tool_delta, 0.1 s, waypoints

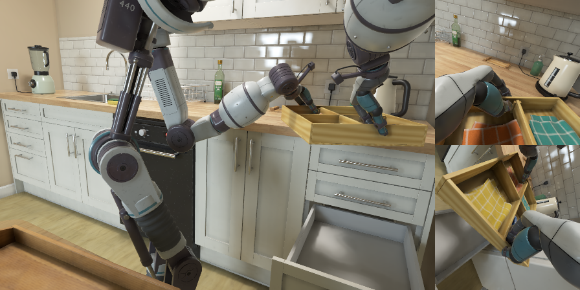R 450 140 758, 50 85 -16, 10 13 99, 1, tips 23 47 153, 32 67 155, 6 68 153. L 394 139 1143, 73 67 14, 8 12 -99, 0, tips 22 -50 153, 30 -70 154, 6 -71 154. Base. Camera 1128, 1 25 97, 100 -3 0

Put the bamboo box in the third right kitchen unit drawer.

R496480504497499495499t501530487i498481492m500495498 L508520503504499497499t504477491i500517492m500509495 B500500500
